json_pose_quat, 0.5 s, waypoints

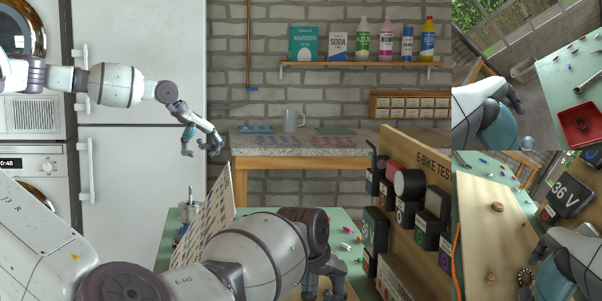R 788 -79 15, 0 -1 -100, 82 57 -1, 27, tips 24 25 134, 25 91 135, 8 54 93. L 655 736 173, 0 0 -100, -100 -2 0, 28, tips 24 -25 133, 24 -92 135, 9 -55 92. Base. Camera 389 -1052 584, 19 96 -21, 98 -19 1
{"right": {"position": [0.788, -0.079, 0.015], "rotation": [0.000, 0.465, 0.885, -0.005], "gripper": 0.027, "thumb": [0.024, 0.025, 0.134], "index": [0.025, 0.091, 0.135], "middle": [0.008, 0.054, 0.093]}, "left": {"position": [0.655, 0.736, 0.173], "rotation": [0.001, 0.714, -0.700, 0.000], "gripper": 0.028, "thumb": [0.024, -0.025, 0.133], "index": [0.024, -0.092, 0.135], "middle": [0.009, -0.055, 0.092]}, "base": [0.000, 0.000, 0.000]}

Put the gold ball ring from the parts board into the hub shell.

{"right": {"position": [0.787, -0.078, 0.010], "gripper": 0.028, "thumb": [0.025, 0.025, 0.133]}, "left": {"index": [0.024, -0.091, 0.135], "middle": [0.009, -0.055, 0.093]}}
